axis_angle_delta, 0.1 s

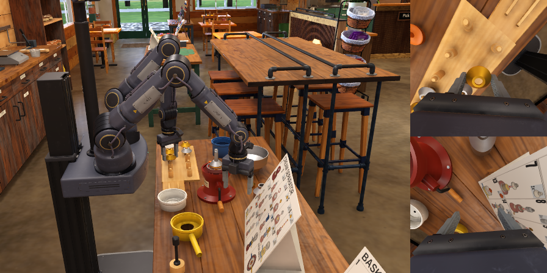R 522 -260 882, 0 0 -100, 80 -60 0, 89. L 276 194 823, 0 0 -100, -86 -51 0, 57. Base. Camera 272 -1530 1602, 9 93 -37, 99 -11 -2

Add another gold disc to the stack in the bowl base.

right position: 0.0 0.0 0.0
left position: 2.0 -2.5 3.8; gripper: 5.1
base: 0.0 0.0 0.0
